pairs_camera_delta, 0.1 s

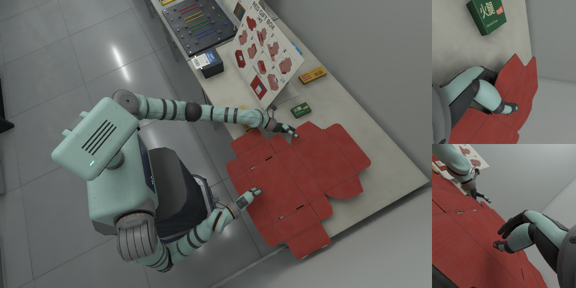R 164 199 954, 63 -8 77, 54 -66 -51, 15, tips 13 25 105, 18 52 106, 4 52 105. L 358 -34 1008, 65 52 -55, -64 -2 -77, 44, tips 12 -11 105, 18 -68 106, 3 -68 105. Base. Camera 1859, -11 -38 -92

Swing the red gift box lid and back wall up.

R: position x=+30 y=-33 z=+8 rotation rx=+0.0 ry=+0.0 rz=+0.1 grip=-1 thumb thumb_x=+0 thumb_y=+0 thumb_z=+0 index index_x=+0 index_y=+0 index_z=+0 middle middle_x=+0 middle_y=+0 middle_z=+0 | L: position x=+0 y=+0 z=+0 rotation rx=+0.1 ry=-0.2 rz=-0.1 grip=-1 thumb thumb_x=+0 thumb_y=+0 thumb_z=+0 index index_x=+0 index_y=+1 index_z=+0 middle middle_x=+0 middle_y=+0 middle_z=+0 | base forward=+0 left=+0 turn_left=+0.0
